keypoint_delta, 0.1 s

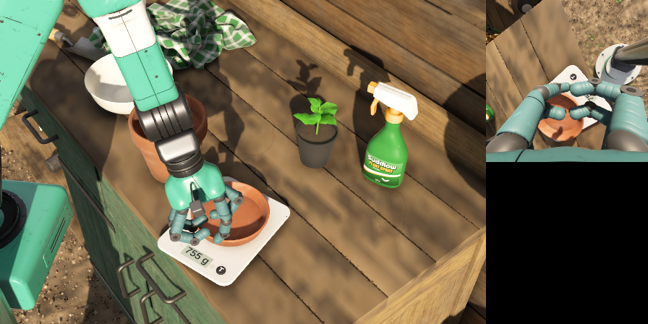R -59 860 678, 27 94 -19, -94 22 -24, 0, tips 0 -1 146, 18 12 109, -18 11 109, -18 -10 108. Camera 971, -1 71 71, 100 2 0

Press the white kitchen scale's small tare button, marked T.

R501516500500500500500500500t500500500i500500500m500500500r500500499
